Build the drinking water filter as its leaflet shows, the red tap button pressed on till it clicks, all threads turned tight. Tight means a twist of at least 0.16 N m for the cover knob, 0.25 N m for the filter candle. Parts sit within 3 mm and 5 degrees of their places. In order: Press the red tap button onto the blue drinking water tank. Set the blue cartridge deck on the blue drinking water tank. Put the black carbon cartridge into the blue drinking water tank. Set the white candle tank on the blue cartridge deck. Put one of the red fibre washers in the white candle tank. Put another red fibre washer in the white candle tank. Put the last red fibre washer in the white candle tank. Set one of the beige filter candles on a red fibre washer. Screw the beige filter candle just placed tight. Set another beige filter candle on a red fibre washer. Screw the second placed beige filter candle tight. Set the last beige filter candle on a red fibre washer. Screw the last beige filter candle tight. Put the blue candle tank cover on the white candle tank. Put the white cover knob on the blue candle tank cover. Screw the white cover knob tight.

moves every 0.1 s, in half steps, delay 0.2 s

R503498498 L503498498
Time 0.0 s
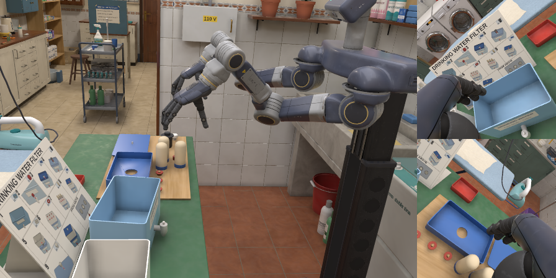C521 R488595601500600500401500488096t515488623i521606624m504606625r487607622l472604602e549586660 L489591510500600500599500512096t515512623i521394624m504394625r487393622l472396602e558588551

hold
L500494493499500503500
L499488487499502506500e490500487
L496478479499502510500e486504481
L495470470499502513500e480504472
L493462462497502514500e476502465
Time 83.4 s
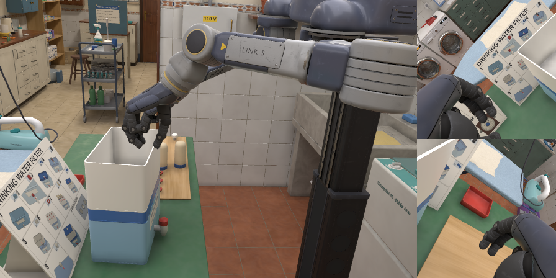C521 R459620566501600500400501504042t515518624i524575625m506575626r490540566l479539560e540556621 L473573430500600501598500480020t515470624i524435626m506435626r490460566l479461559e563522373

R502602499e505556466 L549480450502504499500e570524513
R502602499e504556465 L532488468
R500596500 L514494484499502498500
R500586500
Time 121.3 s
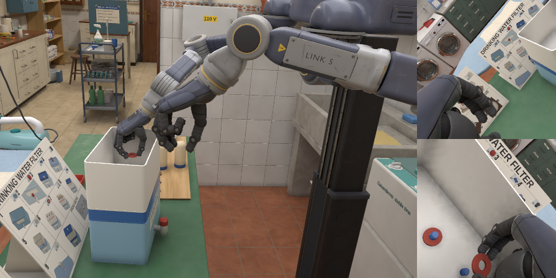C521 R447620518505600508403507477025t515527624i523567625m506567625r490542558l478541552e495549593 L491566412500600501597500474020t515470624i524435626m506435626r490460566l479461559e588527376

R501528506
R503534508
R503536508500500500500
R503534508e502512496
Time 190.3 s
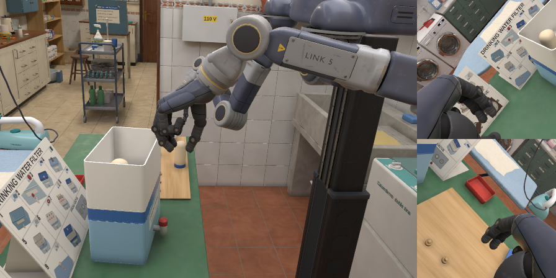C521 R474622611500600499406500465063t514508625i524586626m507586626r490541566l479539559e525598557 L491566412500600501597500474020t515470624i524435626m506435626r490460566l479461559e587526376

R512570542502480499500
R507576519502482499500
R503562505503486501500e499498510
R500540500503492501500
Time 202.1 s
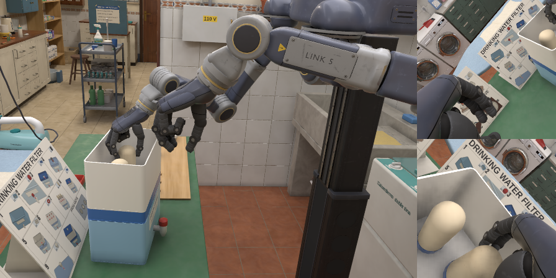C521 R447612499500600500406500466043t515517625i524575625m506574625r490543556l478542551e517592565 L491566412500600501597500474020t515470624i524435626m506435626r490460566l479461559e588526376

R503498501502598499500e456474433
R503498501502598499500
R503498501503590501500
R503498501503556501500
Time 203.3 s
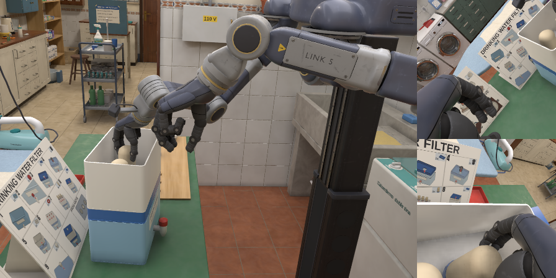C521 R447612499500600500431500573045t515516625i523576625m505575626r490543556l478542551e506585542 L491566412500600501597500474020t515470624i524435626m506435626r490460566l479461559e588526376

R502500503500416500500t500496500i500505500m500504500r500499502l500499501e526526568
R503500505500400500500i500503500r500497503l501497503
R503500505500398500500t500499500m501502500r500499505l501498505
R504500502500398500500r500499504
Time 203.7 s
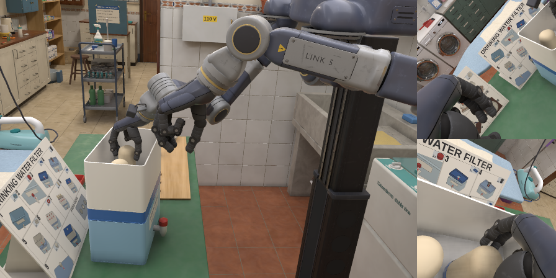C521 R447612499500600501406500535053t515512625i524581625m505580625r490542557l478541551e510589551 L491566412500600501597500474020t515470624i524435626m506435626r490460566l479461559e588526376

R503498501499398498500l500500502e520504558
R501498502497398499500r500500502l500500502
R499498503498398501500i499500500r500500502
R501500502500398500500r500500502l500500502
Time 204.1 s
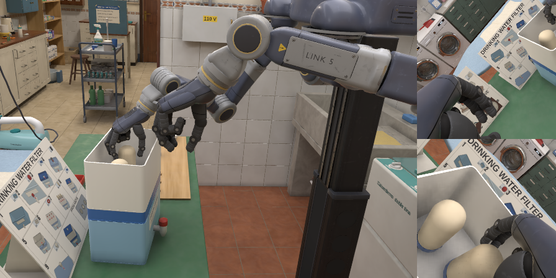C521 R447612499500600501409501459055t515512625i524581625m506581625r490541561l478540556e516592565 L491566412500600501597500474020t515470624i524435626m506435626r490460566l479461559e588526376

R502498503499398498500r500500502
R500498504499396498500r500500502l500500502
R499498503497404499500t500504500i500496500m500496500r500499502l501499502
R501496502496440498500t500512500i500488500m500488500
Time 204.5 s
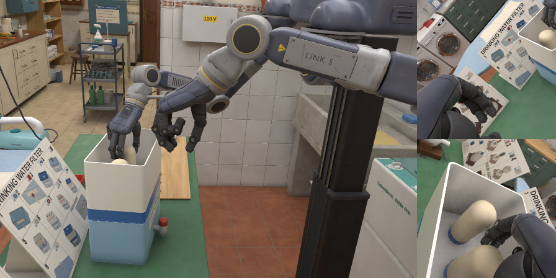C521 R447612500499600502464501407055t515512625i523582625m506581625r490541564l478540558e511586572 L491566412500600501597500474020t515470624i524435626m506435626r490460566l479461559e588527376

R503496501499478498500i500488500m500488500r500500501
Rt500500499i500500499m500501500
R505498504500508500500t500507498i500499499m500500499r500500499l500501499
R503500505500546500500t500515497i499496499m500497498r500500497l501500497e527520514
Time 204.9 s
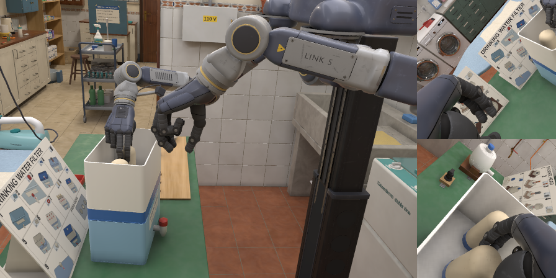C521 R447612499500600500500500400044t516516625i524575626m506575626r490540566l479539560e503579571 L490566412500600501597500474020t515470624i524435626m506435626r490460566l479461559e588526376

R503500505500586500500t501517497i499493499m500493498l501500497
R504498502498602501500r500500497l501500497
R503498501498604501500t502516498i499490499m499489498r500500497l500500497
R501498502500604500500r500500497
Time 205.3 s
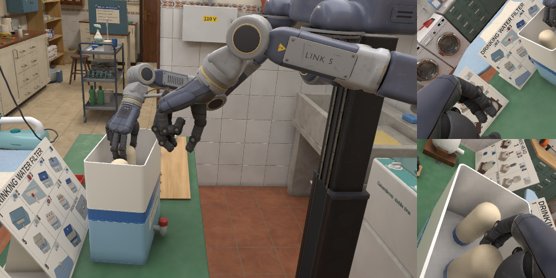C521 R447612500500600501458500409043t515519624i524577625m507577625r490540563l479539557e509584573 L491566412500600501597500474020t515470624i524435626m506435626r490460566l479461559e588526376

R501498502500604500500r500500497l500500498
R501500502500606500500m500490497r500501497l500501498
R501500502501606502500e475496445
R502500503503606501500
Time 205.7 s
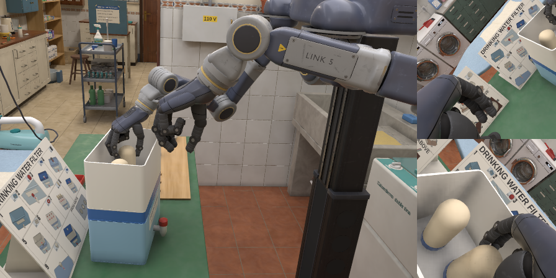C521 R447612499500600499406500466043t515518625i524576626m506576625r490540559l479539554e517592567 L491566412500600501597500474020t515470624i524435626m506435626r490460566l479461559e588526376

R502500503502606499500t502517496r499501498l500501498
R501498502502606499500
R501498502501598502500
R504498502501560502500m500492498r500502499l500501499
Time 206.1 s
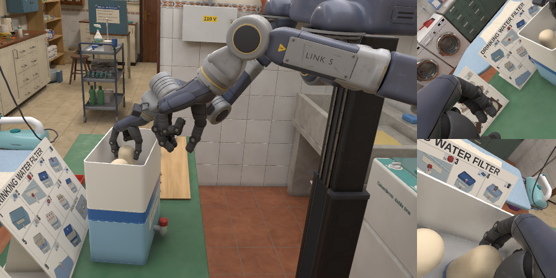C521 R447613499500600500411501545043t515518624i524575626m506575625r490541557l478541552e511589553 L491566412500600501597500474020t515470624i524435626m506435626r490460566l479461559e587526376

hold
R502498503500502500500
hold
Rt502513498i499494499m500494498
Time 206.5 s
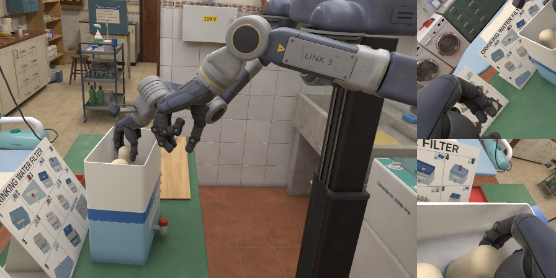C521 R447613499500600500433500574043t515518624i524575626m506576625r490543556l478542551e507585542 L490566412500600501597500474020t515470624i524435626m506435626r490460566l479461559e587526376

Rt500505500i500498500m500498500
R502498503500498500500t500499500i500501500m500501500
R502498503500494500500t500498500i500502500m500502500
R502498503500484500500t500497500i500503500m500503500e498500515
R502498503500452500500t500496500i500504500m500504500
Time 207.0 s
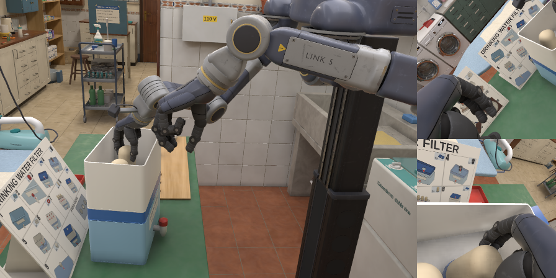C521 R447612499500600500432500573045t515516624i524576626m506576626r490543556l478542551e506585542 L491566412500600501597500474020t515470624i524435626m506435626r490460566l479461559e588526376

R502500503500416500500i500504500r500498504l500499504
R504500502500400500500r500499503l500499503
R504500502499398498500r500498506l501498505e536522572
R504500502499398498500r500499504l501499502
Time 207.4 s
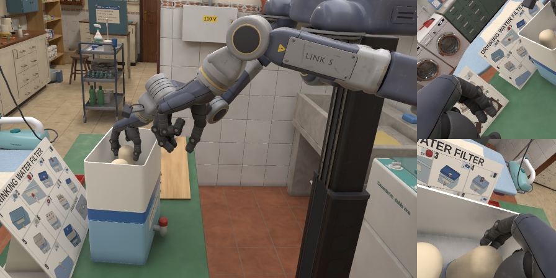C521 R447612499500600501410500544053t515512624i524580626m506581625r490542557l478541551e509588551 L491566412500600501597500474020t515470624i524435626m506435626r490460566l479461559e588526376

R501498502498398501500r500500504l500500502
R501498502498398501500t500501500r500500502l500500502e508492554
R501498502498398501500r500500502
R501498502497398499500r500500502l500500502
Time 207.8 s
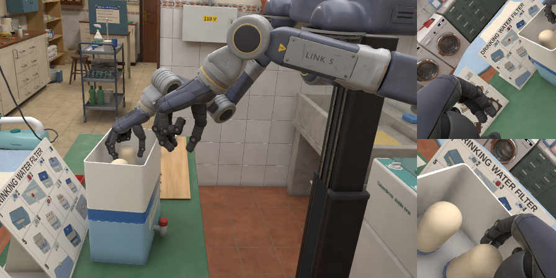C521 R447613500500600501405501468055t515512624i524581626m506581625r490541563l478540556e516592565 L491566412500600501597500474020t515470624i524435626m506435626r490460566l479461559e588526376

R502500503499398498500r500500502
R500498504499398498500l501500501
R501496502497404499500t500504500i500496500m500496500r500499501l501499501
R500496500497438499500t500512500i500488500m500488500
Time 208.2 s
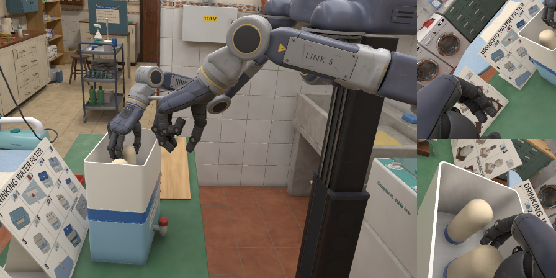C521 R447613500499600501455501411054t515512624i524581626m506581625r490541565l478540558e511586573 L491566412500600501597500474020t515470624i524435626m506435626r490460566l479461559e588526376

Rt500512500i500488500m500488500
R504498502t500502499i500500499m500500499
R505498504500508500500t500509498i499498499m500499498r500500498l500501499
R505500504500546500500t501516497i499495499m500496498r500500497l501500497
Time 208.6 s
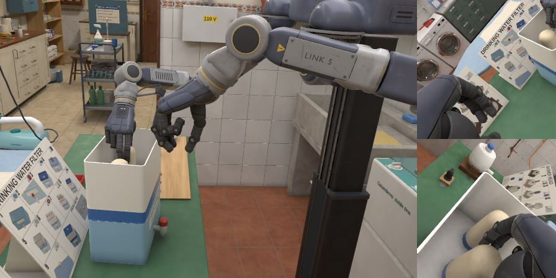C521 R447612499499600500500500400043t516517625i524575626m506575626r490540566l479539559e502579572 L490566412500600501597500474020t515470624i524435626m506435626r490460566l479461559e588526376

R504500502500584500500t501516497i499493499m500493498r500500497l501500497
R504498502500602500500t503517497i499490498m500490498r500500497l501500497
R503498501500606500500r500500497
R503498501498606501500r500500497l500500498
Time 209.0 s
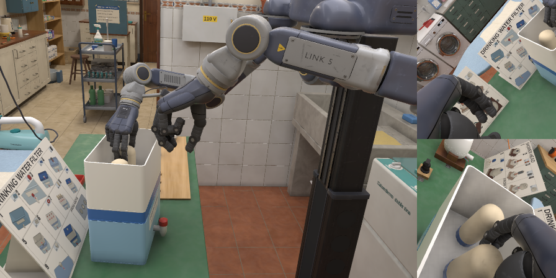C521 R447613500500600501467501405043t514519624i524577626m506576625r490540564l479539557e509584573 L490566412500600501597500474020t515470624i524435626m506435626r490460566l479461559e588526376

R503498501498604501500t503517497r500500497l500500498e512520462
R503498501500606500500
R503498501501606502500r500501497l500501498
R501498502501606502500
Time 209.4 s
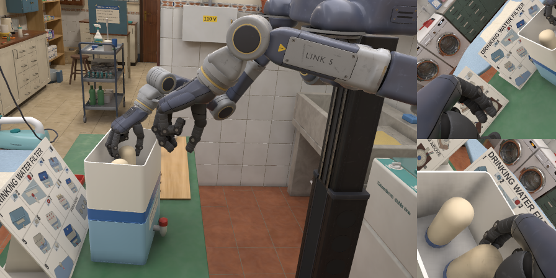C521 R447613500500600500410500457042t514519624i524576625m507576625r490540560l479539554e516591568 L491566412500600501597500474020t515470624i524435626m506435626r490460566l479461559e588526376

R501498502501606502500e457474428
R501498502501606502500r499501499l500501499
R501498502500600500500
R501496502500562500500
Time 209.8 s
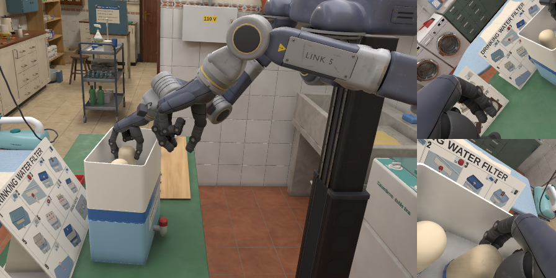C521 R447613500500600500406500535042t515518624i524576625m507575625r490541557l479540552e510589554 L491566412500600501597500474020t515470624i524435626m506435626r490460566l479461559e587526376

R501496502503522501500r500502499l500501499
hold
hold
hold
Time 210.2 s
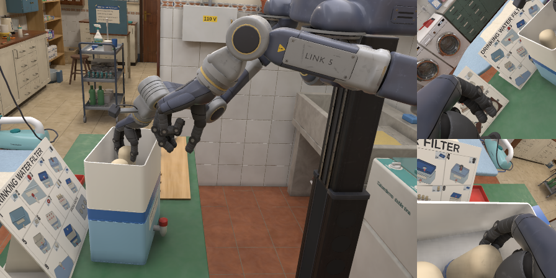C521 R447613499500600500432500574042t515518624i524576625m507575625r490542557l478541551e506585543 L490566412500600501597500474020t515470624i524435626m506435626r490460566l479461559e587526376

hold
hold
R499496503
hold
hold
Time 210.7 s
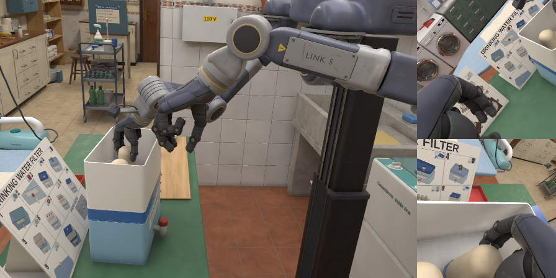C521 R447613499500600501432500574042t515518624i524576625m507575625r490543556l478542551e506585543 L491566412500600501597500474020t515470624i524435626m506435626r490460566l479461559e588526376

hold
R502496503498500501500t502509499i499495500m500496499
R502496503498498501500t499500500i500499500m500499500
R501498502500494500500t500499500i500502500m500501500
R501498502500486500500t500498500i500503500m500503500
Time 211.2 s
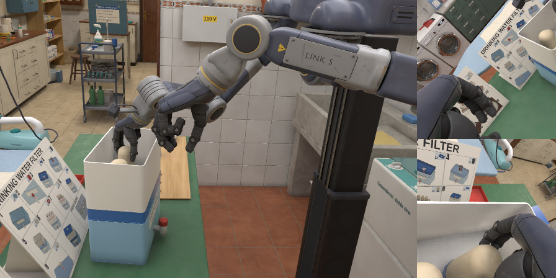C521 R447613499500600500432500573043t515517624i524576626m507575625r490543556l478542551e506585543 L491566412500600501597500474020t515470624i524435626m506435626r490460566l479461559e588526376

R504498502500452500500t500497500i500504500m500504500
R502500503500416500500t500496500m500505500r500499502l500499501e525526570
R503500505500400500500t500497500i500502500r500500504l501498505
R505500504500398500500r500499503l500499504
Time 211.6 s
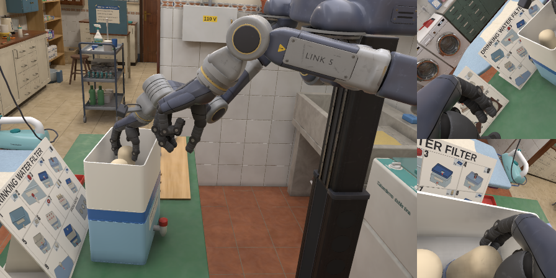C521 R447612499500600500415500553050t515514624i524579626m506579626r490543556l478542551e507586547 L491566412500600501597500474020t515470624i524435626m506435626r490460566l479461559e588526376

R504500502500398500500r500498506l501499506e531514565
R503500501498398501500r500498505
R503500501497396499500r500499505l501499503
R503498501499396498500r500500502
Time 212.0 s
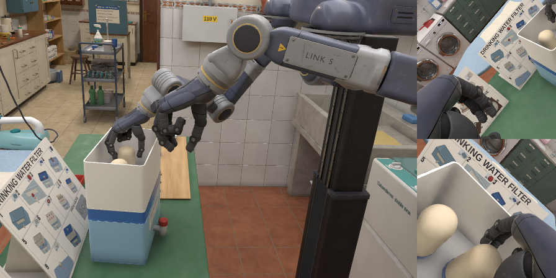C521 R447612500500600501402500478054t515512624i524581626m506582626r490541562l479540557e514591563 L491566412500600501597500474020t515470624i524435626m506435626r490460566l479461559e588527376

R499498503500398500500r500500502l500500501
R499500503497398499500r500500501l500500501
R502498503497398499500
R501496502497404499500t500504500i500496500m500495500
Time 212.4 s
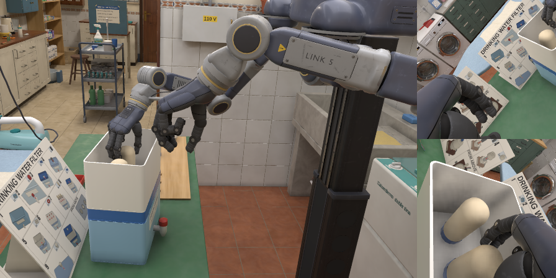C521 R447613499499600502446501416054t515512624i524581626m506582626r490540566l479539559e513588572 L491566412500600501597500474020t515470624i524435626m506435626r490460566l479461559e588527376

R501496502499440498500t500512500i500488500m500488500e457460492
R503496501499478498500t500512500m500488500
Rt501500500i499499500m500499500
R505500504500508500500t501506499i499498499m500498498r500500499l500500499
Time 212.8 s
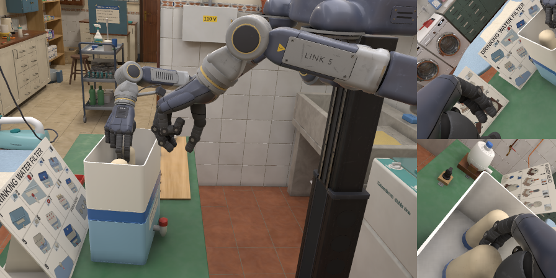C521 R447612499499600500499500400044t515517625i524576626m506576626r490540566l479539559e502578573 L490566412500600501597500474020t515470624i524435626m506435626r490460566l479461559e588526376

R503500505500546500500t501514497i499495498m500495497r500500497l500500497
R503500505500586500500t502518496i499492498m500492497l501500497
R504500502500602500500t502516497r500500497
R503498501498604501500t502516497i499489498m499489497r500500497l501501498
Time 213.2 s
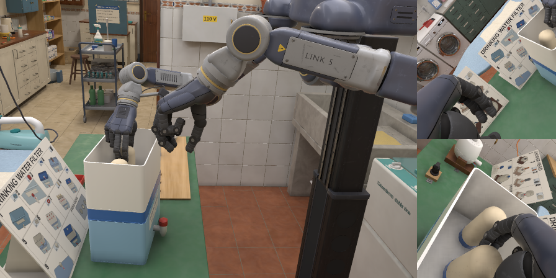C521 R447613499500600501476501403043t514518624i524576625m507577625r490540564l478539557e505580574 L491566412500600501597500474020t515470624i524435626m506435626r490460566l479461559e588526376

R503498501498604501500l500500498
R501498502500604500500r500500497l500500498
R501498502500606500500l500500498e493508450
R501498502501606502500r500501497l500501498
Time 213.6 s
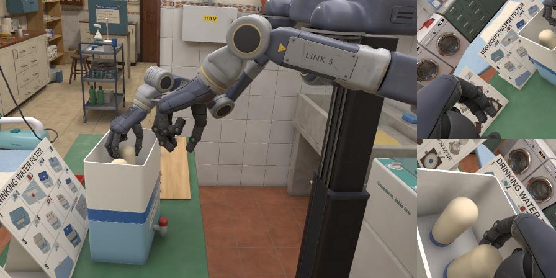C521 R447613499500600500414500448042t514519624i524576625m506576625r490540561l479540555e515590571 L491566412500600501597500474020t515470624i524435626m506435626r490460566l479461559e588526376

R501498502503606501500
R502498503503606501500
R502498503501604502500m500490498r500501498l500501498e457468420
R501498502501598502500
